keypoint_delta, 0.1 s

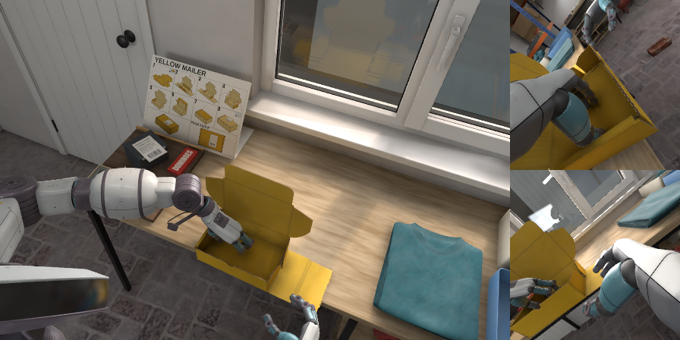R 108 1088 449, -51 30 81, 83 -7 55, 70, tips 21 13 153, 29 103 155, 5 103 155. L -45 1110 676, 12 98 18, -89 3 46, 57, tips 21 -19 153, 30 -97 155, 6 -97 154. Base. Camera 1895, 2 75 67, 100 -3 0

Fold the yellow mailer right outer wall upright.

R474528473505473520521472511t500500500i500500500m500501500 L500511500494500504502502500t500501500i501496500m500500500 B500500500
